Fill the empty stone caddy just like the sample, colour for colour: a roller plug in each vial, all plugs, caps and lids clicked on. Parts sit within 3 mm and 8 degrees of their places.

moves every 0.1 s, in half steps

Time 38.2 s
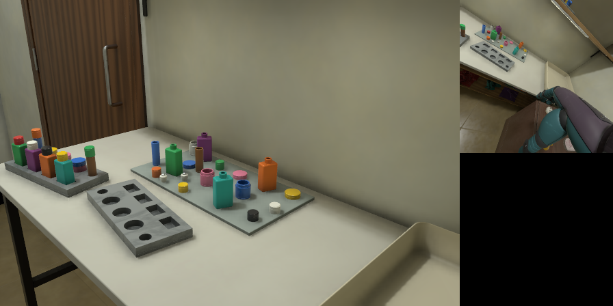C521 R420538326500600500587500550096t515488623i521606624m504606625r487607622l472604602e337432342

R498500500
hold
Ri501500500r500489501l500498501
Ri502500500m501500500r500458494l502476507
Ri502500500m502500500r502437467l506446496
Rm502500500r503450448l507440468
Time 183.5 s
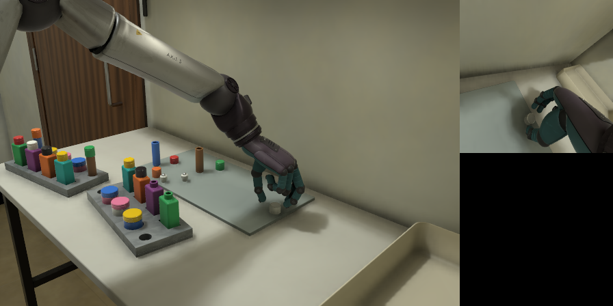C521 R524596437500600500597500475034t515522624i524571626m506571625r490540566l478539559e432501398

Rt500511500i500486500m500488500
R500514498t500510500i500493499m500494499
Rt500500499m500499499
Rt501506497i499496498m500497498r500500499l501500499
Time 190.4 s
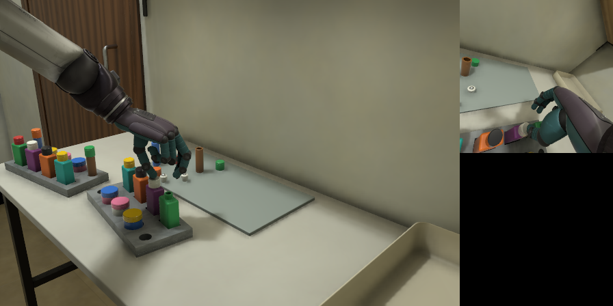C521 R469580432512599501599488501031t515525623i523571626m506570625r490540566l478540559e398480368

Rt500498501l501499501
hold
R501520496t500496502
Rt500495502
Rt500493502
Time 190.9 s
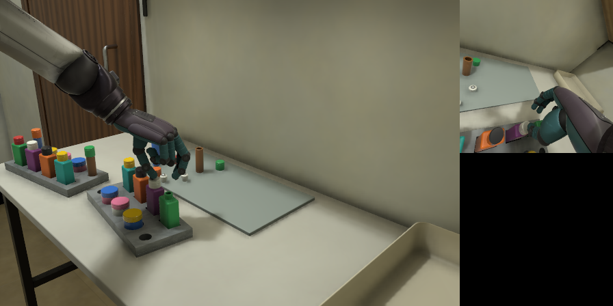C521 R469580432511599501599489501028t515527623i523571626m506570625r490540566l479539560e398480368

hold
R504510498t500489502i500502499m500503500
R506494497t500487503i500502500
R508484497t500487503
R506478499t500488502
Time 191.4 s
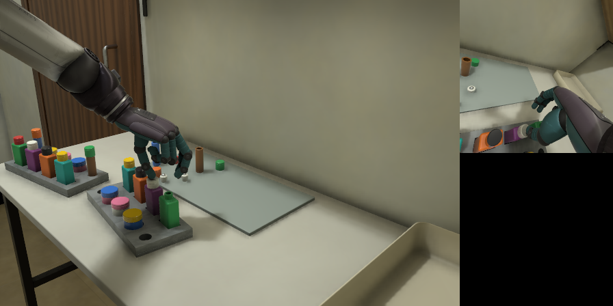C521 R470579432511599501599489500039t515519625i524573626m506573625r490540566l479539560e398480367

R501478510
R495476529500496500500t500502499
R491482556500494502500t500507499
R486486586500490504500t500507499
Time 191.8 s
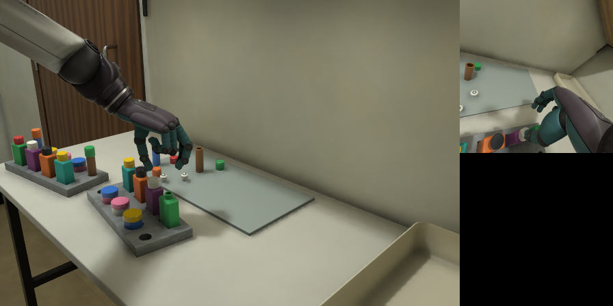C521 R469576435511599500599489502042t515517625i524573626m506573625r490540566l479539560e398480368

R483490607499488504500t500504499
R478494620499486506500
R477496624499486506500
R473498626501486506500
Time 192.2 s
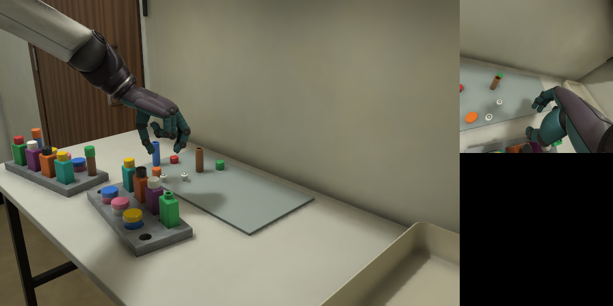C521 R466575454508600500599492509038t515521624i524573626m506573625r490540566l479539560e399483379

R471500624501486506500
R467502623501486506500
R465506621501486508500
R465510621501486508500
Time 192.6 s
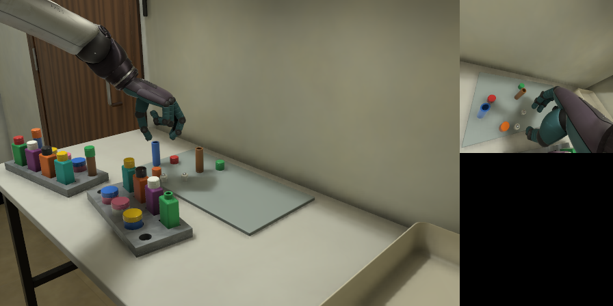C521 R461575475505600500599495516038t515521624i524573626m506573625r490540566l479539560e400489392

R464520615501486506500
R465532605501486506500
R472540580500488504500
R482546551500492504500e513536543
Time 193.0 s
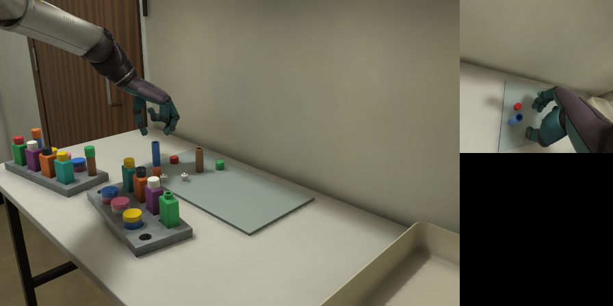C521 R455580493501600500597499524038t515521624i524573626m506573625r490540566l479539560e402497404

R491538523
R497524506502498502500
hold
hold
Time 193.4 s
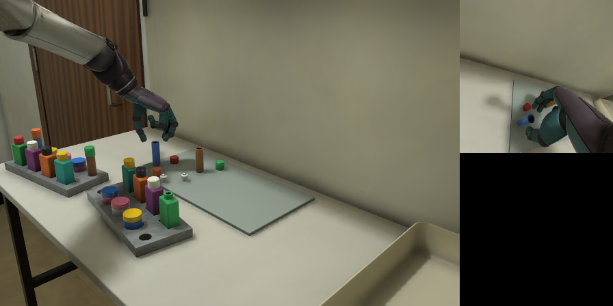C521 R454585496500600500597500526038t515521624i524573626m506573625r490540566l479539560e403499407

hold
hold
R500526498t500505500i500494500m500495500
R500550498
R500556498i500494500m500495500
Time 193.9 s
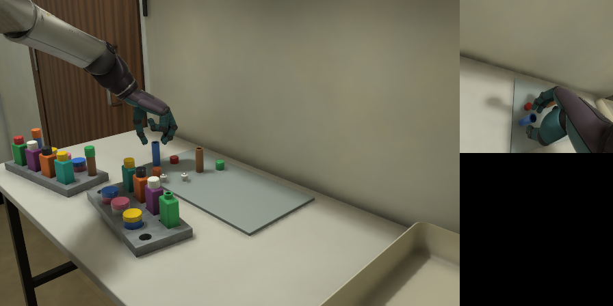C521 R454588496500600500597500526030t515524624i524568626m506569625r490540566l479539560e403500408

R500538498t500504500i500494500m500495500
Rt500504500i500494500m500495500
Rt500504500i500494500m500495500
Rt500505500i500494500m500495500
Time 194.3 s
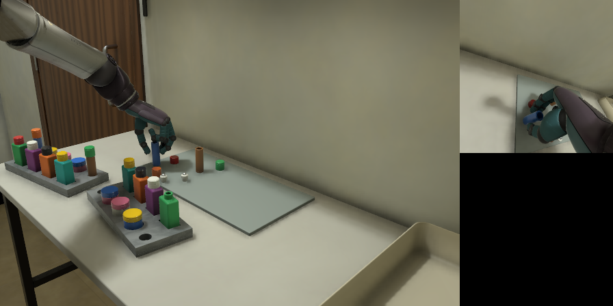C521 R454593496500600500597500526019t515528624i524561626m506563625r490540566l479539560e403502410

Rt500505500i500494500m500495500
Rt500505500i500493499m500495500
Rt500502500i500497499m500499500
Rt501508497i499496498m500498498r500500499l500500499
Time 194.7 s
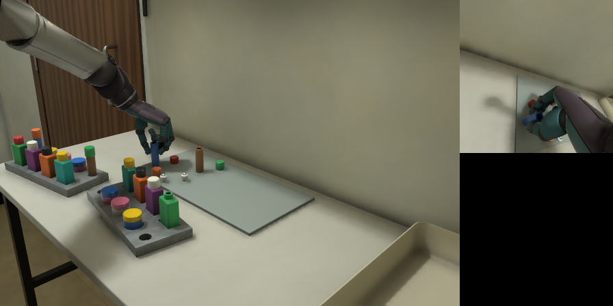C521 R454593496500600500597500526014t515530625i524557626m506560626r490540566l479539560e403502410

Rt501514495i498494497m500496497r500500497l500500497
Rt501516495i498492497m500494497l501500497
Rr500500497
Rt502514496r500500497l501501497
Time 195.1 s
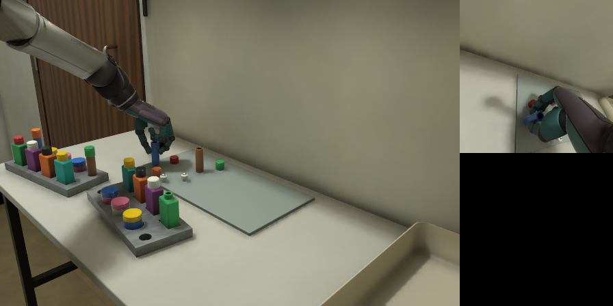C521 R454593496500600500597500526012t515532624i524557626m507560625r490540563l479539557e403502410

hold
R501484496r500500497l500500498
R501460496500504498500r500500497l500500498
R503426488500508498500
